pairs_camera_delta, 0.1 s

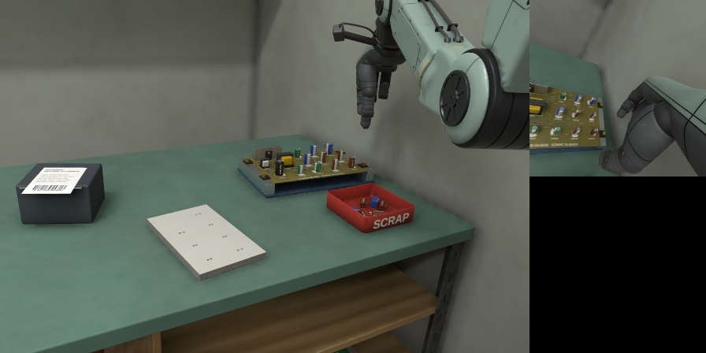R 209 -133 947, -4 90 43, 10 -42 90, 44, tips 19 12 149, 20 99 150, 8 52 90, -13 48 79. Camera 1177, 5 -92 -38

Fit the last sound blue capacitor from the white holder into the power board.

position x=+9 y=+5 z=-34 rotation rx=-0.3 ry=-5.7 rz=-2.0 grip=+1 thumb thumb_x=+0 thumb_y=+0 thumb_z=+0 index index_x=+0 index_y=+0 index_z=+0 middle middle_x=+0 middle_y=+0 middle_z=+0 ring ring_x=+0 ring_y=+0 ring_z=-1
